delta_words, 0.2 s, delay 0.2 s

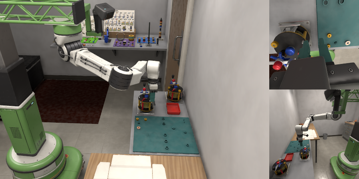R 121 754 1154, 0 100 0, 7 0 -100, 24. Base. Camera 897, 1 51 86, 100 -1 0

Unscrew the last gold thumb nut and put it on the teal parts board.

R right 30 down 3 away 86 cw 13 B500500500
